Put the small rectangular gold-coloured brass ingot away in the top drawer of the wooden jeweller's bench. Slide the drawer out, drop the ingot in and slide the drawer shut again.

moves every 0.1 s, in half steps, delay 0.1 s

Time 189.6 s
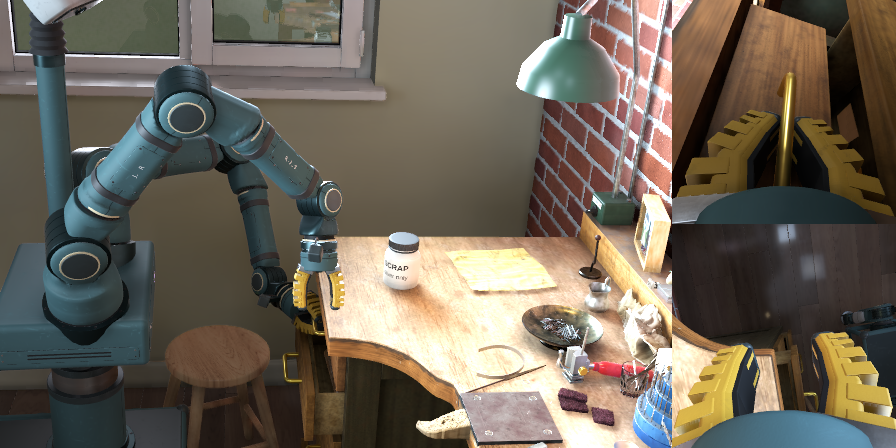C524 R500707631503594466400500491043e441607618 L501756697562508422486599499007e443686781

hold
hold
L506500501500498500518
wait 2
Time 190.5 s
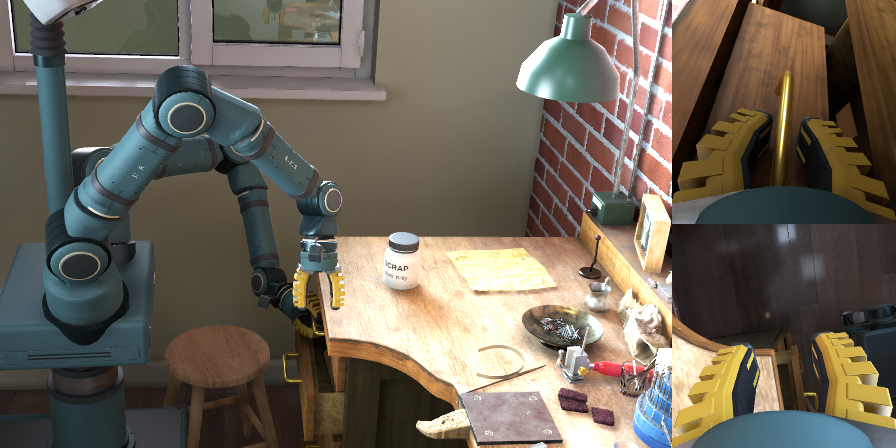C524 R500707631503594466400500491043e441607618 L501756697562508422486599499023e443687781

hold
R500500500500500500540 L485494507500500500521
R500500500500500500540 L465492519
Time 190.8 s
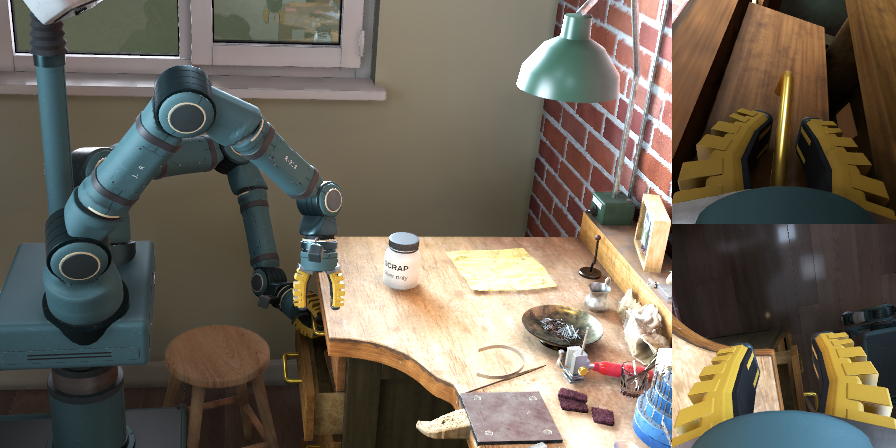C524 R500707631503594466400500491043e441607618 L501756697562508422486599499023e443687781

R500500500500500500540 L440488538
R500500500500500500540 L430480550
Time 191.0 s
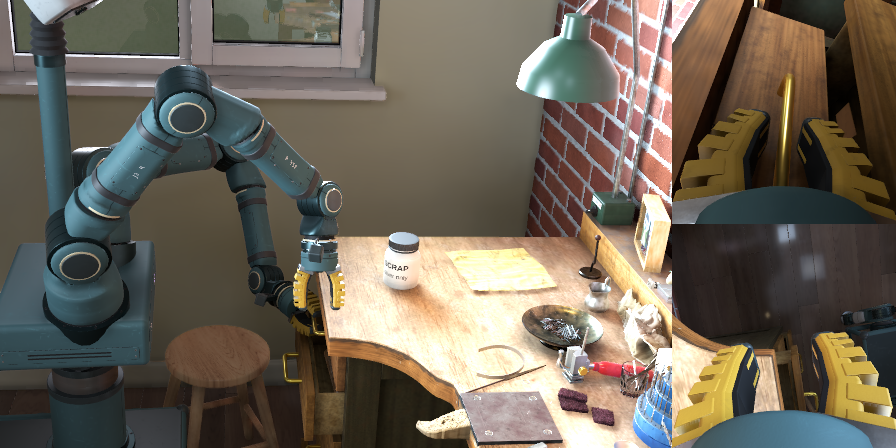C524 R500707631503594466400500491043e441607618 L498755699562508422486599499027e441685783

R500500500500500500533 L438478548
L458480538
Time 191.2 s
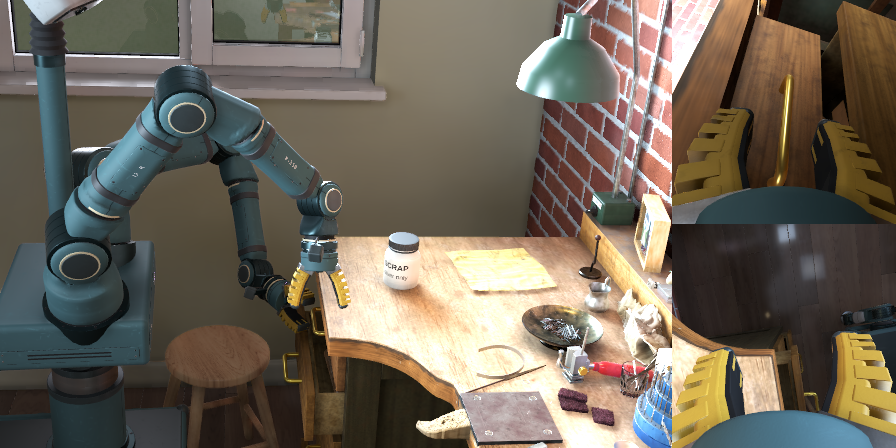C524 R500707631503594466400500491077e441607618 L491753704563508422486599499047e437682787

L478488523
hold
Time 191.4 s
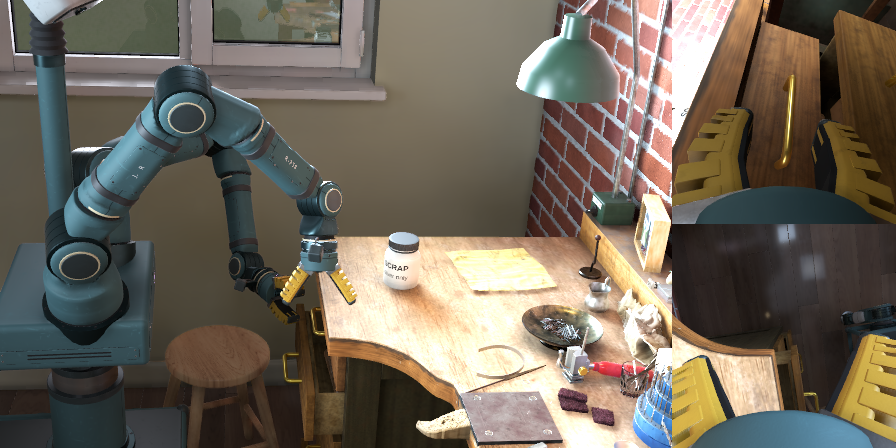C524 R500707631503594466400500491084e441607618 L486751708563508423486599499047e433678790

hold
hold
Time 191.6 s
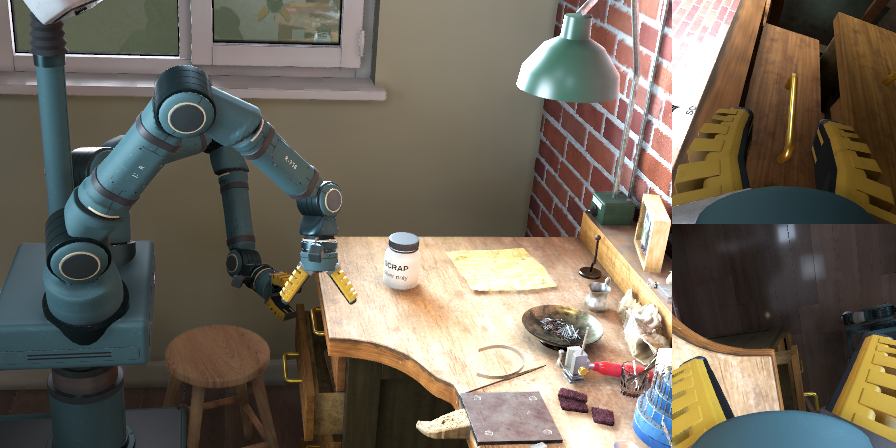C524 R500707631503594466400500491087e441607618 L485750709563508422486599499047e433678791

hold
hold
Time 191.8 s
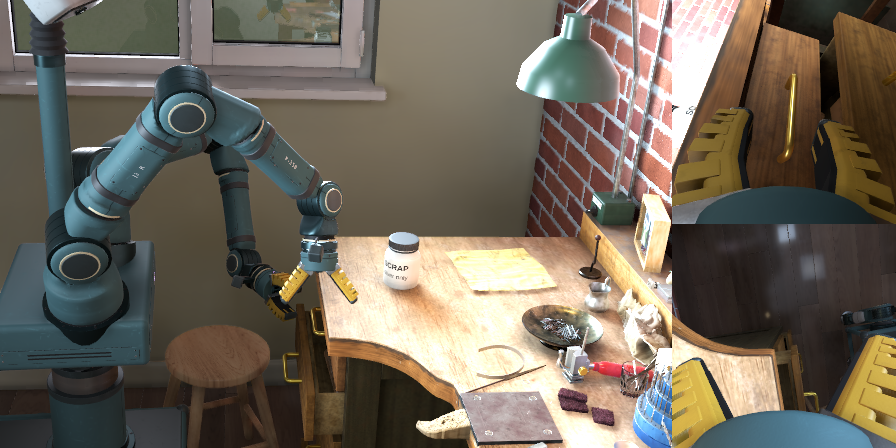C524 R500707631503594466400500491087e441607618 L485751709563508422486599499047e433678791

hold
hold
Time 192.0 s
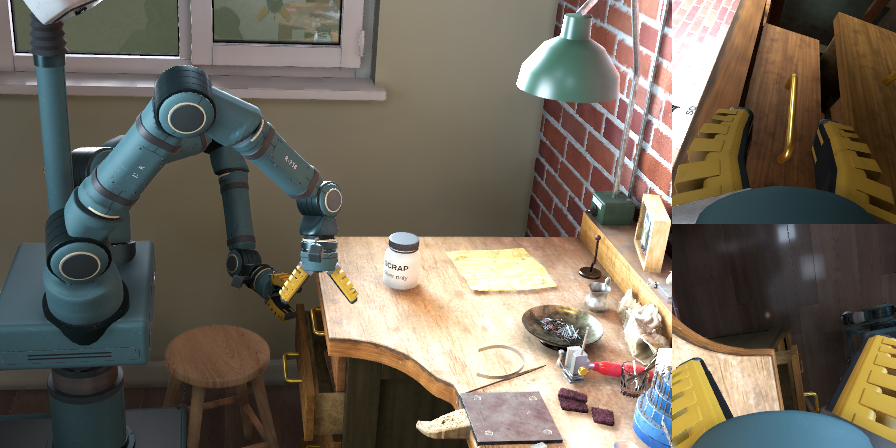C524 R500707631503594466400500491087e441607618 L485750709562508422486599499047e433678791

hold
hold
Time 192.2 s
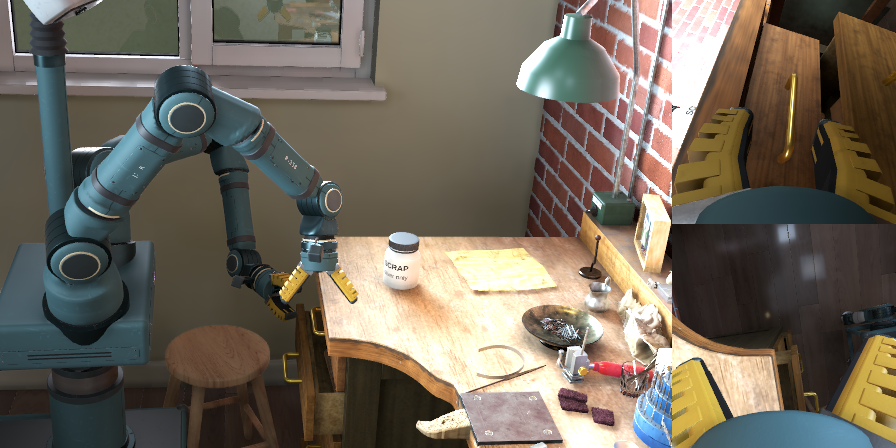C524 R500707631503594466400500491087e441607618 L485751709562508422486599499047e433678791

hold
hold
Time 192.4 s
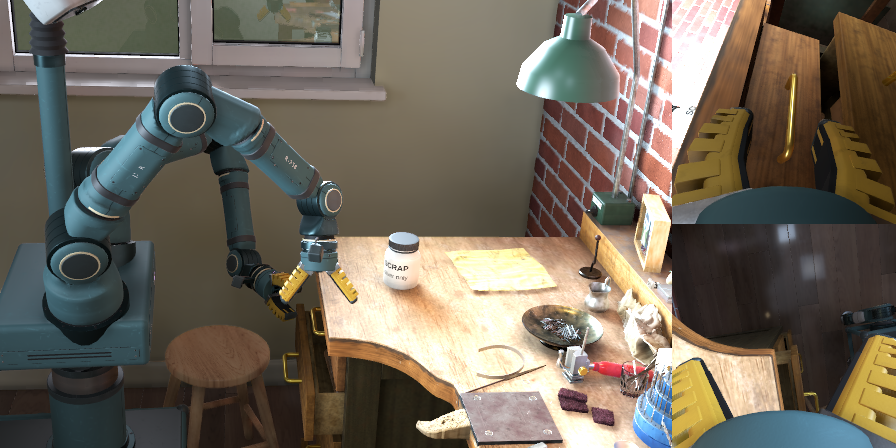C524 R500707631503594466400500491087e441607618 L485751709562508422486599499047e433678791

done
